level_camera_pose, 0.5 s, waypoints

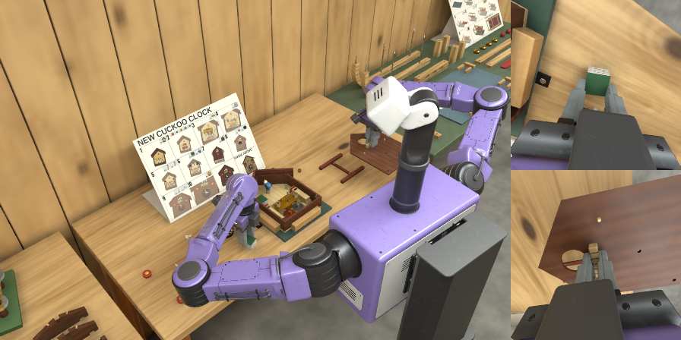R 359 1057 1392, 0 100 0, 66 0 -75, 11. L -83 1146 1043, 0 100 0, -53 0 -85, 32. Base. Camera 2031, -3 64 77, 100 5 0
R590764598500600500566500425011 L479787511500600500447500415032 B500500500

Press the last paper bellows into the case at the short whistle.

R590764598501600500566499425000 L481775515500600500455500411029
